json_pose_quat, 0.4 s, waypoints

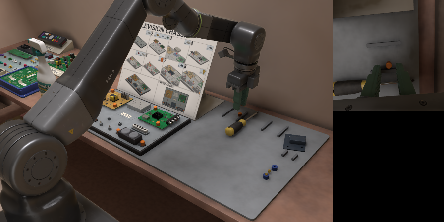R 734 -51 756, 0 10 -99, 100 -1 0, 25. Base. Camera -167 -620 1355, 61 61 -50, 68 -73 -7
{"arm": {"position": [0.734, -0.051, 0.756], "rotation": [0.037, -0.709, -0.703, -0.036], "gripper": 0.025}, "base": [0.000, 0.000, 0.000]}

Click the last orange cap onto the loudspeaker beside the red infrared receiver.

{"arm": {"position": [0.735, -0.050, 0.728]}}
